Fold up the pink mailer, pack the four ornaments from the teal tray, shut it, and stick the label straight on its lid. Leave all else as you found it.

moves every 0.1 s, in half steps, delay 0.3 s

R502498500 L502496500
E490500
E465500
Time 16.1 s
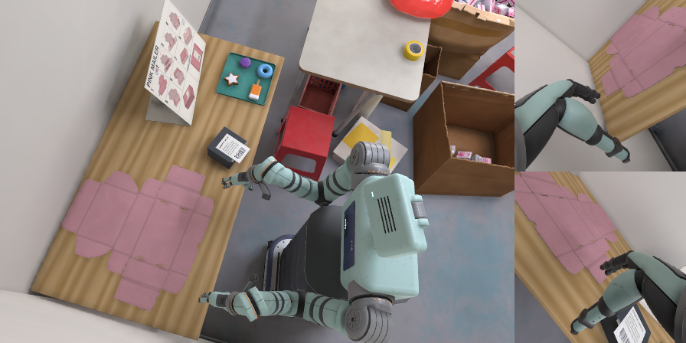C569 R511857368500600500400500509081t513490603i518589604m503590605e590859365 L497840269500600500600500491081t513510603i518411604m503410605e565853267

E434500
E410500
E406500
R502496500 L502498500 E422500
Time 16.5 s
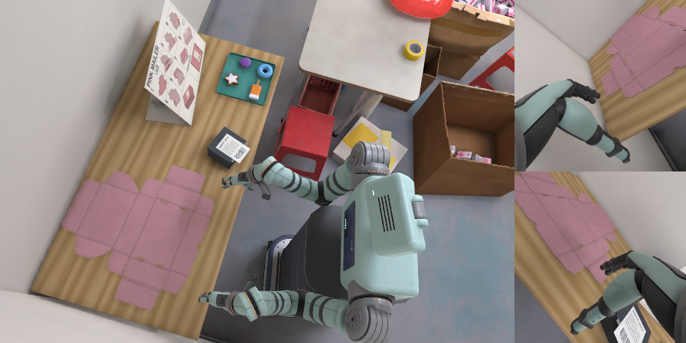C569 R511857368500600500400500509081t513490603i518589604m503590605e590859365 L497840269500600500600500491081t513510603i518411604m503410605e565852267

E452500
hold
hold
hold
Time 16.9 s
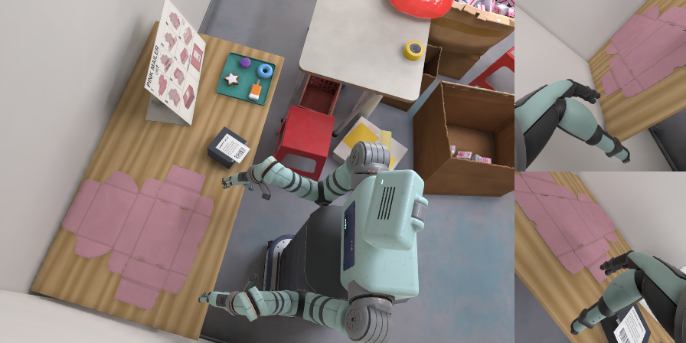C569 R511857368500600500400500509081t513490603i518589604m503590605e590859365 L497840269500600500600500491081t513510603i518411604m503410605e565853267

hold
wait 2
B502500497
B511498486
B523495470
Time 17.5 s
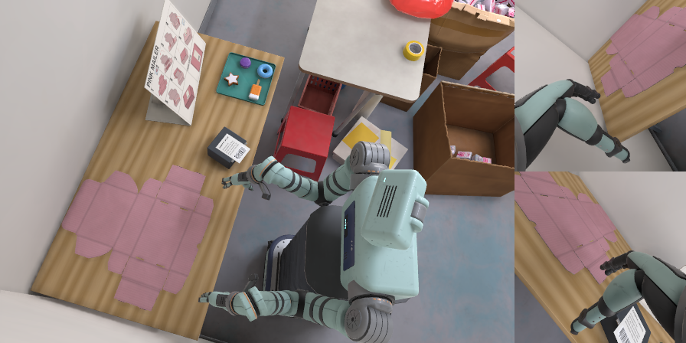C569 R511857368500600500400500509081t513490603i518589604m503590605e590859365 L497840269500600500600500491081t513510603i518411604m503410605e565853267

B531493458
B532493457
B524495468
hold
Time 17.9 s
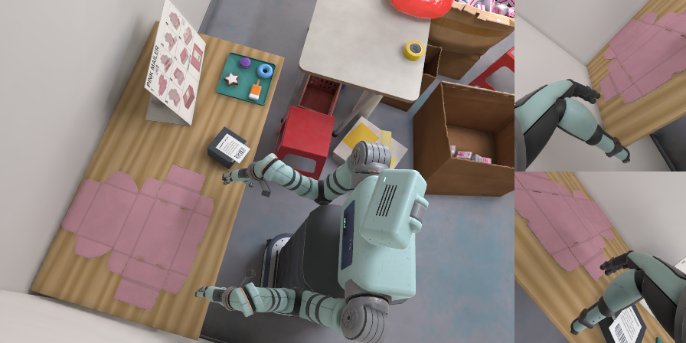C569 R510856375500600500401499515081t513490603i518589604m503590605e586859369 L490840278499600500599501485081t513510603i518411604m503410605e553852274

hold
hold
hold
hold
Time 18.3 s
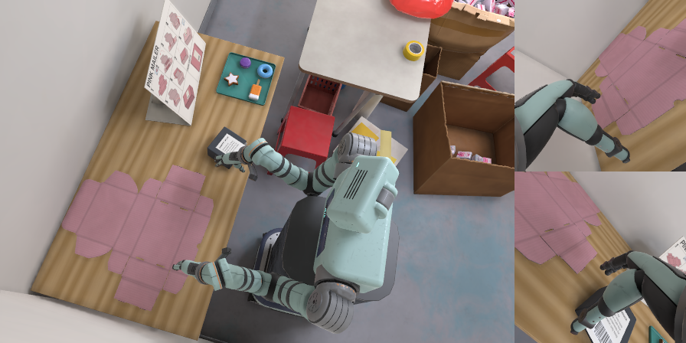C569 R503858387501600499403501523081t513490603i518589604m503590605e584860372 L476841292501600499597499478081t513510603i518411604m503410605e546853280

hold
hold
hold
hold
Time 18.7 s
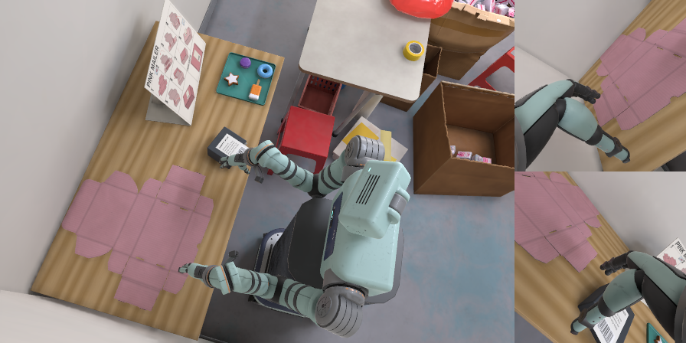C569 R506857386500600500403500522081t513490603i518589604m503590605e584859373 L479840290500600500597500478081t513510603i518411604m503410605e546852279

hold
R502500499 L502500499
R498512501e502514543 L498512501e487516466
R498528501e505530580 L498528501e477538440
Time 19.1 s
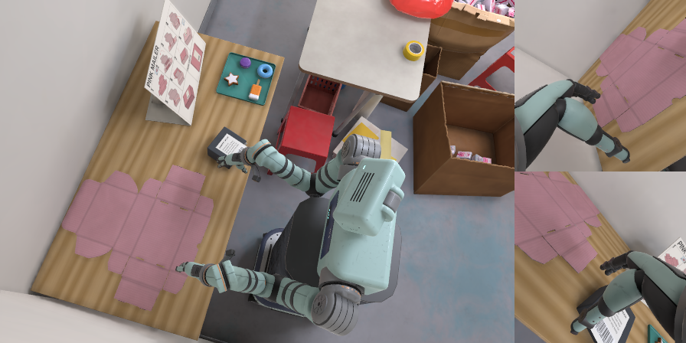C569 R506857386500600500403500522081t513490603i518589604m503590605e584859372 L478840290500600500597500478081t513510603i518411604m503410605e546853279

R500542500e506538594 L500542500e472548428
R502546499e505534596 L500548500e472546419
R503546501e502534568 L502546499e471538418
R504536500e494540526 L503536498e465530423
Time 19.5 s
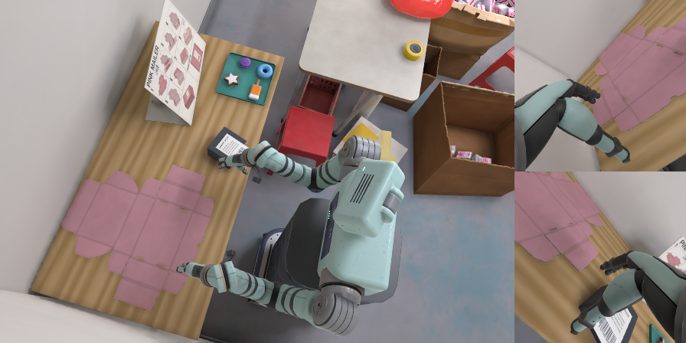C569 R505862386500600500403500522081t513490603i518589604m503590605e585865387 L478845290500600499598500478081t513510603i518411604m503410605e542859267

R503520498e484544500 L503520498e464528461
R502504499 L503504498e479516491
L502494499
hold
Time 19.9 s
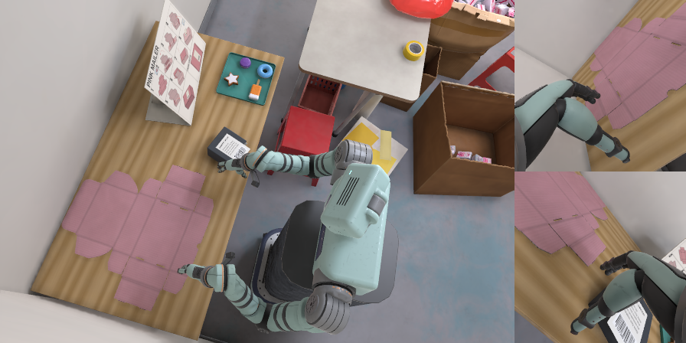C569 R506872386500600500403500522081t513490603i518589604m503590605e585873395 L478855290500600499598500478081t513510603i518411604m503410605e535867253

hold
hold
R481502499t500503501i500497501m500497500 L481508499t500497501i500503501m500503500
R461504500499502498500t500509501i500491501m500491500 L457516497499502498500t500492501i500509501m500509500
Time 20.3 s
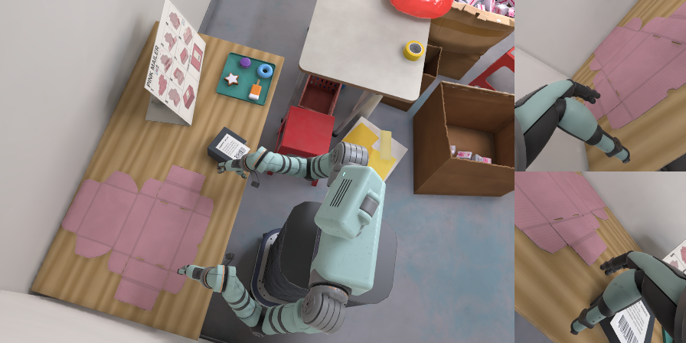C569 R506872386500600500403500522081t513490603i518589604m503590605e584874395 L478855290500600500597500478081t513510603i518411604m503410605e534868253

R446508499t500512501i500489501m500488500 L438524496t500488501i500511501m500512500
R435510498499502498500t500506500i500490500m500489500 L428530495501504497500t500494500i500510500m500511500
R427510498499504498500t500504500i500497500m500495500 L421530495t500496500i500504500m500505500
R423510498500504500500t500502500i500499500m500499500 L417530492500504500500i500500499m500501500
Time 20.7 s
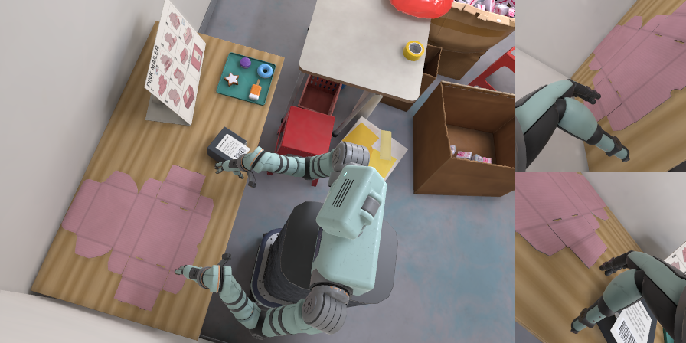C569 R500873386501600499403501523076t513495605i518583606m503584605e578872395 L472858290501600499597499477077t513506605i518417606m503416605e531865249

R421510499500504500500t500512501i500494501m500497500 L415532493500504500500t500491501i500504501m500502500
R421510499499504498500t500502500i500499500m500499500 L414534494500504500500t500498500i500501500m500501500
R420510498499504498500t500509500i500494500m500496500 L414534494500504500500t500496500i500504500m500502500
R418510499500504500500t500497499i500502499m500501500 L416532495500502500500t500491500i500507500m500504500
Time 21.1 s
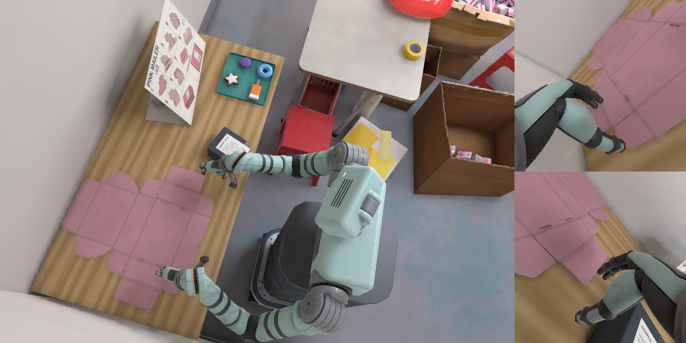C569 R483876386503600499403503526064t513501605i518577606m503577605e565867396 L454865289504600499596496474064t513500605i518423605m504423605e524859247

R418510499500504500500m500501500 L416532495500502500500t500501500i500499500m500501500
R421510499m500501500 L415532496500504500500m500499500
R427510501500502500500 L419530496500504500500
R436508500498504501500 L426528496498504501500
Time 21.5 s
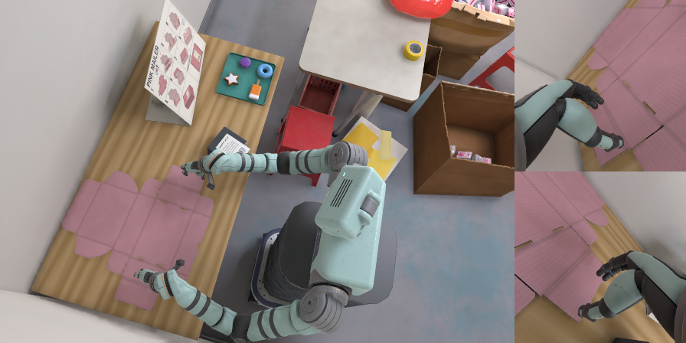C569 R465879386506600499404506529055t513507605i518573606m503575605e551859395 L435873288506600499596494472052t513492605i518429606m504426605e514851249

R449504499498504501500 L441522497
R463502500 L460514498
R482500501 L481504499500500500500
hold
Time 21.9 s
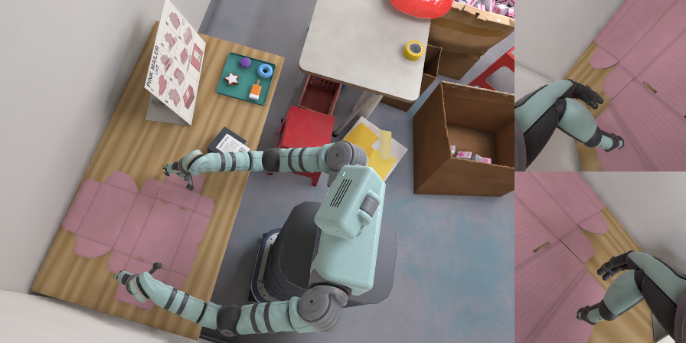C569 R449882385507600498405507531060t513503604i518576605m503576605e540848392 L417881287507600498595492469060t513497605i518425606m504424605e504838257

R503496498
hold
L503498501
L503498501
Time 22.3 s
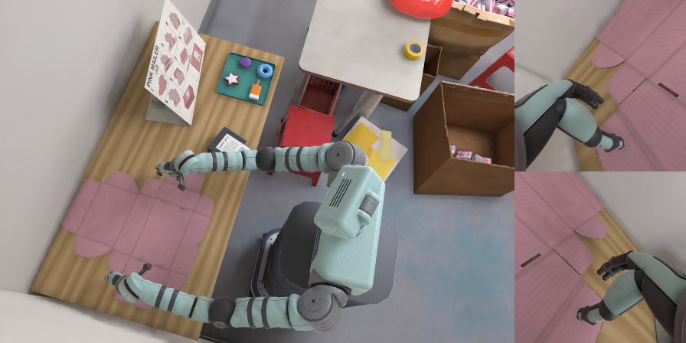C569 R445882385507600498405507531060t513503604i518576605m503576605e538846392 L413882287508600498595492469060t513497605i518425606m504424605e502834259

R503496501
hold
hold
R504496500
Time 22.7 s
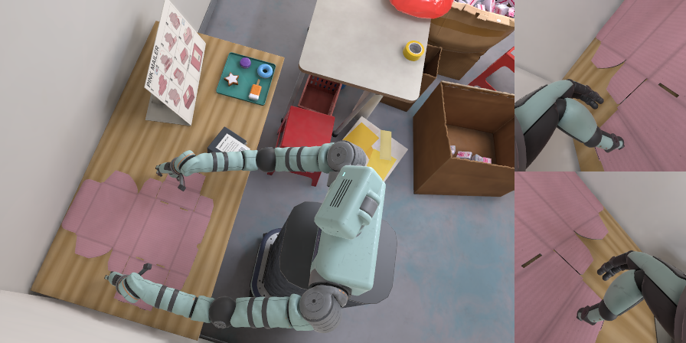C569 R445882385507600498405507531060t513503604i518576605m503576605e538846391 L413883287507600498595492469060t513497605i518425606m504424605e502834260

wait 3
Le502502515
Le503506526
R503496501 Le503504526
hold
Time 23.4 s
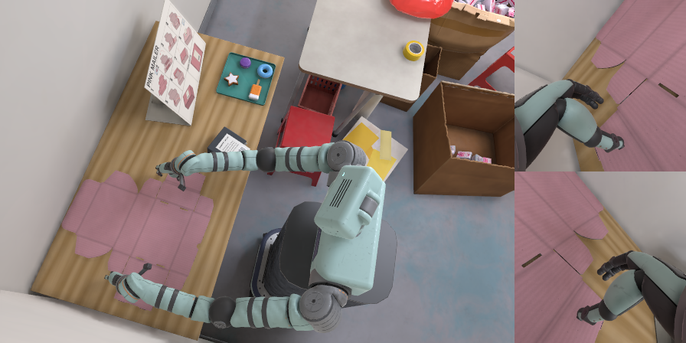C569 R445882385507600498405507531060t513503604i518576605m503576605e538846392 L413882287507600498595493469060t513497605i518425606m504424605e502835261

hold
hold
R503516498 L503516498
R503536498 L505536497
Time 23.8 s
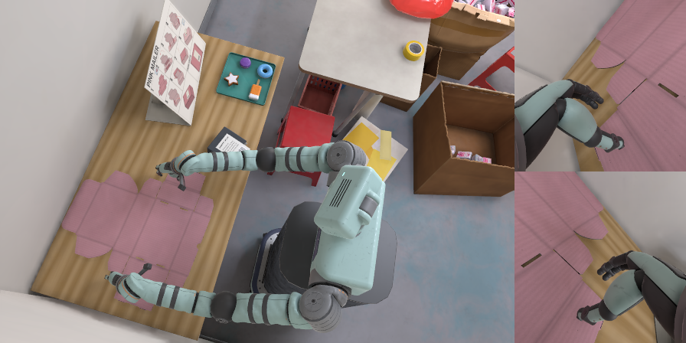C569 R445882385507600498405507531060t513503604i518576605m503576605e538846392 L413883287507600498595492469060t513497605i518425606m504424605e503836263

R503536498 L506536499
R504528500e499496503 L506526499
R512516497e505500509 L518514494
R524506493e511510512 L529506490
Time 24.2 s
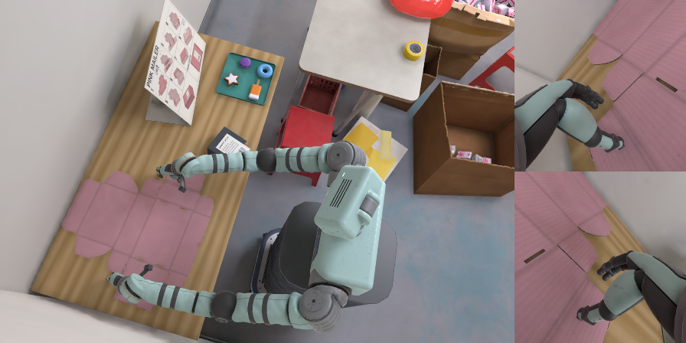C569 R445888385507600498405507531060t513503604i518576605m503576605e538847391 L413889287507600498595492469060t513497605i518425606m504424605e503836264

R534500487e520518514 L543504482e537560484
R542500481e525526511 L553504476
R552500475499498498500 L563502469m500503501
R563500469 L570502465499498498500
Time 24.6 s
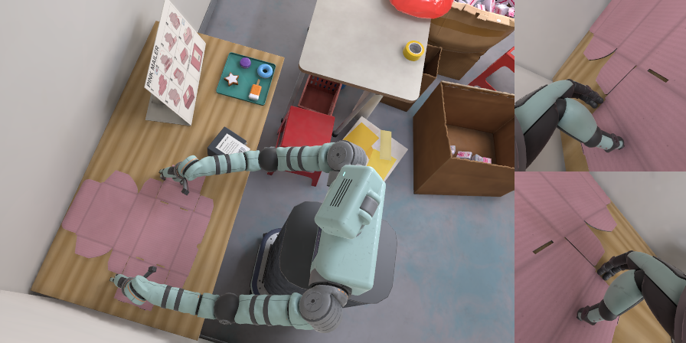C569 R450891383506600498405506531060t513503604i518576605m503576605e542850394 L417891285506600498595494469061t513497605i518424606m504422605e508844261

R567500464499498498500 L575502462
R567500464m500498500 L575502462501498497500m500503500
R567500464501498497500e542530497 L573502463500498496500m500503500
R568500466501498497500e537522511 L574502464500498496500m500503500
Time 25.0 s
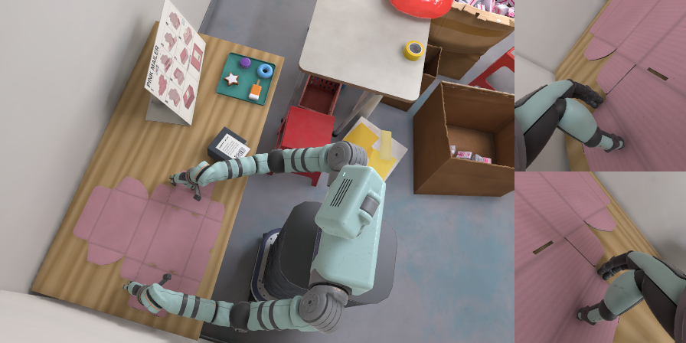C569 R462891377506600498405506530061t513503604i518576605m503577605e551859394 L431891278505600498595495470061t513497605i518424606m504423605e521859255

R568500466499498498500e539522508 L573502463
R568500466499498498500e540526493 L573502463498498497500
R566500467499498498500 L573502463498496497500
R563498466 L571502464
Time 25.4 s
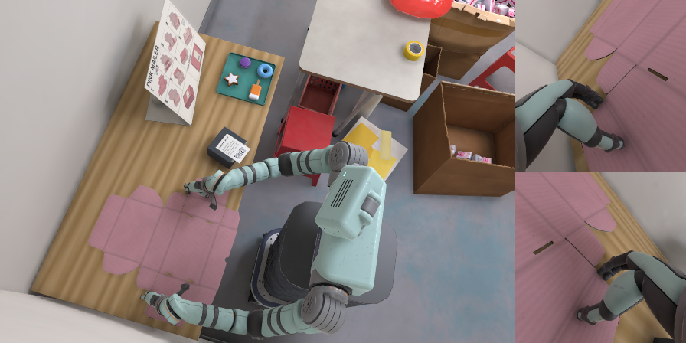C569 R476891369506600498404506529060t513503604i518576605m503576605e561865395 L447891270505600499596494471060t513497605i518424606m504424605e535867250

R556498470501498497500m500498501e529514495 L563502469
R544498477e516504512 L550502474
R524500489499498498500m500500501e506500510 L529502486i500501499
R508500498e502500503 L511502496m499502500
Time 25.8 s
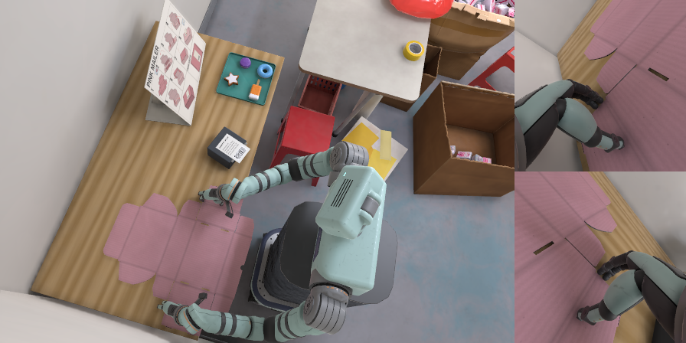C569 R490891362506600498404506527060t513503604i518576605m503575605e570870393 L461891262505600498596494473060t513497605i518424606m504425605e548872246

Rm500499500e500498500
R500498500 L503498501
R496486500 L502484511i500500501m500502501
R492470502 L501468522
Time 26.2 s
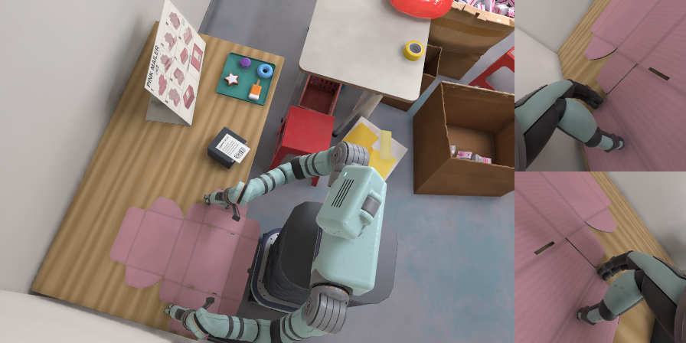C569 R493891360506600498404506527060t513503604i518576605m503576606e571870394 L464891261506600498596494473060t513497605i518425605m503425605e550873245

R493466511496496500500 L514468536495508503500m500499500
R494470517488492503500m500501499 L531480547489518509500m500498500
R495476524484488505500 L541490550485524511500
R495480528481484504500m500501500 L542496549484526512500
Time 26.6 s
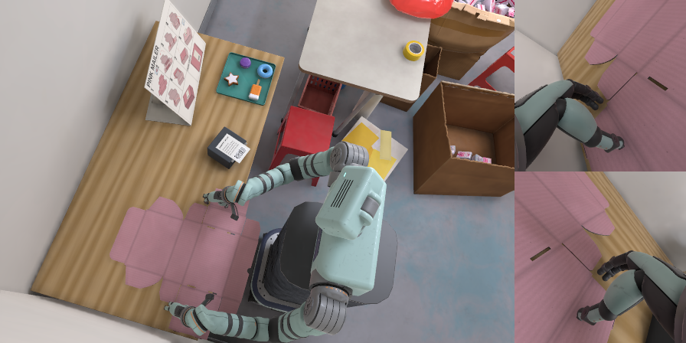C569 R491886361507600497404507525060t513503604i518576605m503575606e569870393 L465887265506600496595493470059t513497605i518425606m503426606e549873247

R494482529480484505500 L544498548484528512500
R491482528478484506500 L546500547483528510500
R491482528478484506500 L545500546484528512500
R494482529480484505500 L543498547484528512500
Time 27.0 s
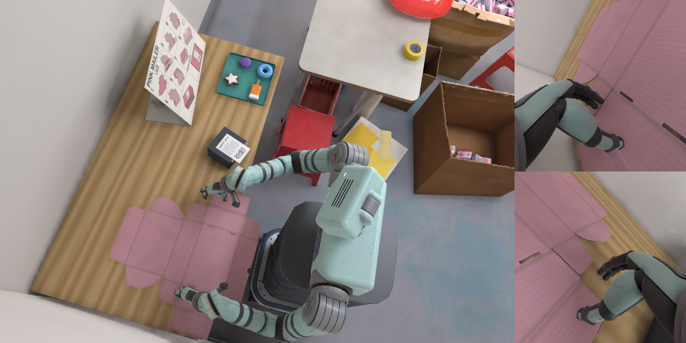C569 R489882366505599484401507514060t513503604i518576605m503576605e571868401 L474886276495599484588497453060t513497605i518425606m503425606e556875247

R493482527480484505500 L546498547484528512500
R493484527480484505500 L545498546484526512500
R493484525482486506500 L541500543484526509500
R496486521484488505500 L539500540484524509500
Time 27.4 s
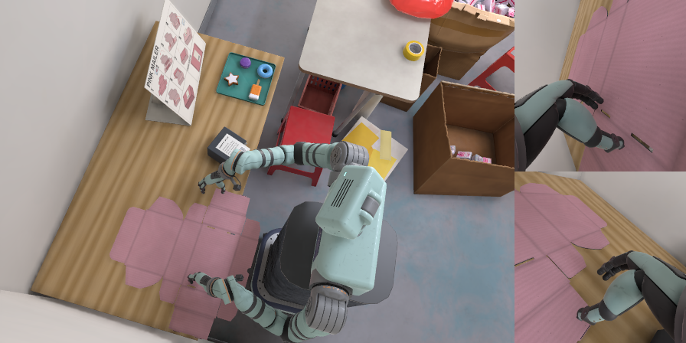C569 R487879372504595469400504500060t513503604i518576605m503576605e573865409 L483886286481594473577497436060t513497605i518425606m503425606e562876246

R496488516488490503500 L532500532489520509500
R497490511492494502500 L525498523492514507500
R499494505497498502500 L513498511497508502500
hold
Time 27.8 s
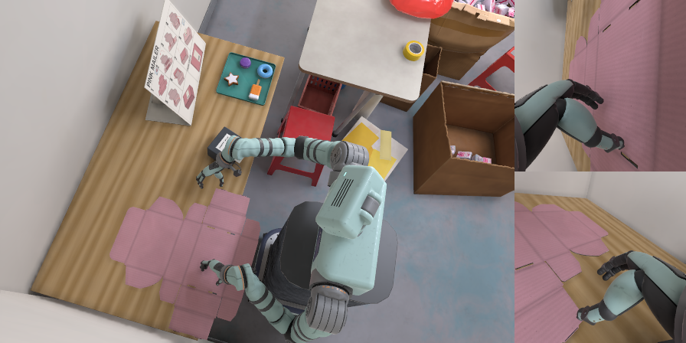C569 R486876377505591458400501490060t513503604i518576605m503576605e573863413 L491886294469589467564494424060t513497605i518425606m503425606e565876245

hold
hold
hold
hold
L502494499
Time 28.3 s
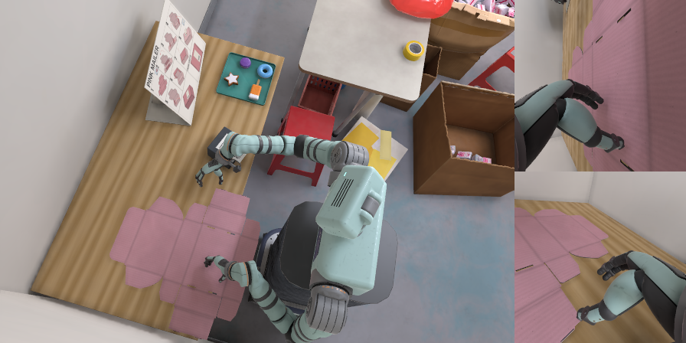C569 R485876377505590457401500489060t513503604i518576605m503576605e573863413 L492886296467588467562494422060t513497605i518425606m503425606e566876244

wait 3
R501496502 L501498502 B500500501
R501496506 L497498506 B498500503
R498498513500502500500 L489496513500502500500 B495500506
R499496519500504500500 L485496518500506500500 B493500510
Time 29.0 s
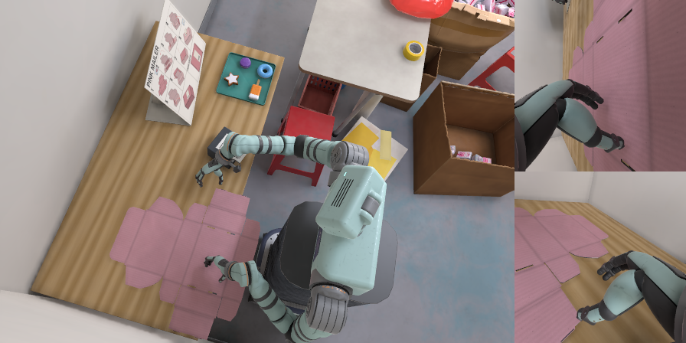C569 R485876377505590457401500489060t513503604i518576605m503576605e573863414 L492886296467588467562494422060t513497605i518425606m503425606e565876245

R499494526500506500500 L483496523500506500500 B491500513
R496496530500506500500 L477496529501506502500 B489501515
R493498533500508500500 L472498533501508502500 B488501518
R493498538500508500500 L471498535500508500500 B487500520
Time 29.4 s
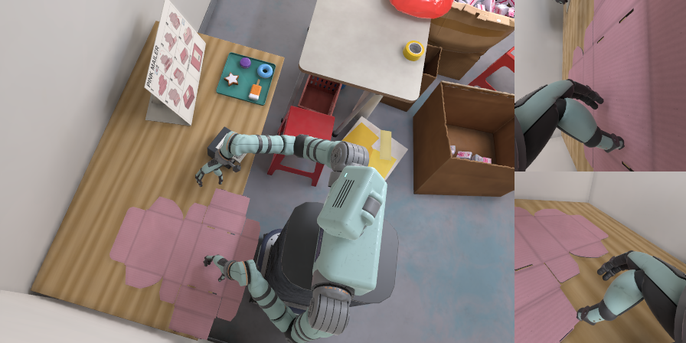C569 R485876378505590457401500489060t513503604i518576605m503576605e574862414 L492886296467588467561493421060t513497605i518425606m503425606e566876246

R492498542500508500500 L470498538500508500500 B485500521
R492496544501510502500 L469496542500510500500 B485501521
R493496543501510502500 L468496541501510502500 B485501521
R494496540500508500500 L467498539501508502500 B485500521
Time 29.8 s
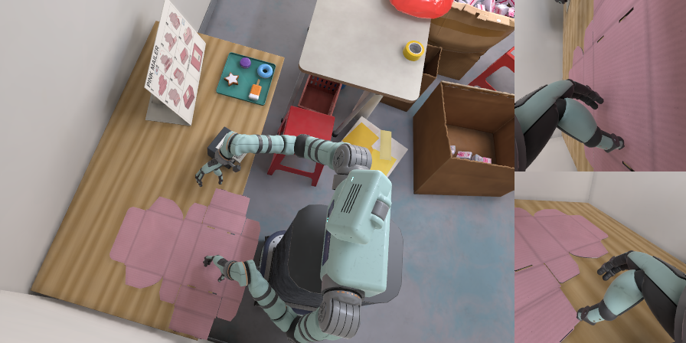C569 R485876378505590456401501489060t513503604i518576605m503576605e574861413 L491886297467588466562493422060t513497605i518425606m503425606e567875247

R494496537500508500500 L470498537500508500500 B486500520
R493498537500508500500 L473496535502508499500 B487500519
R493498533500508500500 L476498531502508499500 B488500517
R495496525e498500501 L479498525501506502500 B490501514
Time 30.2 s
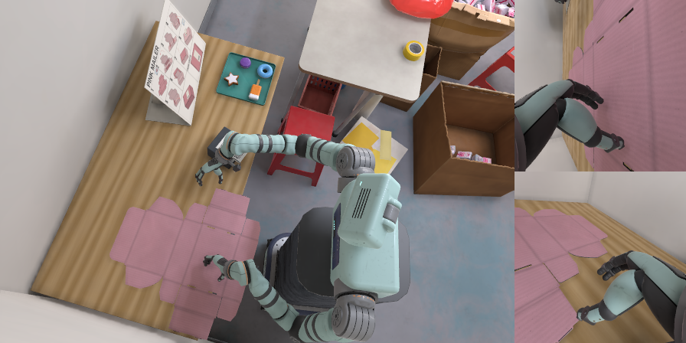C569 R485875378505590456401500489060t513503604i518576605m503576605e575859413 L491886297467588466562493422060t513497605i518425606m503425606e569873248

R497496520503504501500 L483496519501504502500 B492501511
R498496511502504499500 L487496513500504500500 B494500508
R498496507 L494496506 B497500505
L499498503
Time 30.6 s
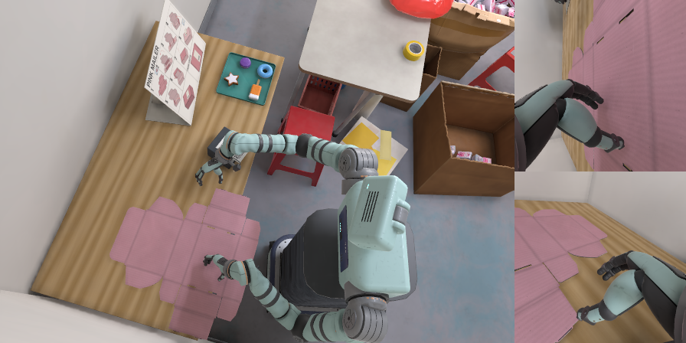C569 R485876378505590456401500489060t513503604i518576605m503576605e575859411 L491886297466588466562493421060t513497605i518425606m503425606e571871248

hold
hold
R504496499
hold
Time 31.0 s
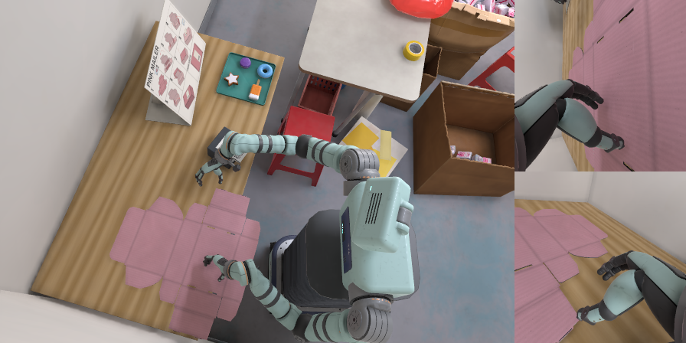C569 R485876378505590456401501489060t513503604i518576605m503576605e575858411 L491886297467588466561493421060t513497605i518425606m503425606e571870248

hold
hold
L504512499t500502500i500497500m500497500e496498482
Rt500494500i500505500m500505500 L508526498t500506500i500494500m500494500e494496470
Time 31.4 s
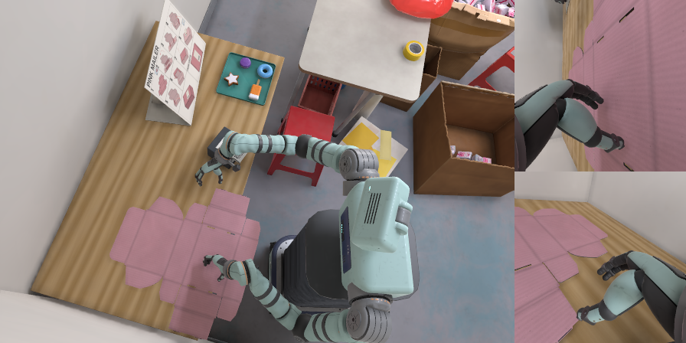C569 R485876378505590456401501489060t513503604i518576605m503576605e575858412 L491886297466588466561493421060t513497605i518425606m503425606e571870248

Rt500489500i500511500m500511500 L506528498e499496477
Rt500487499m500513500 L504522499503500501500
R497492499492498501500 L503516497502500506500i501496500
R491490499483494499500i500503499 L501510496501500510500i502495500
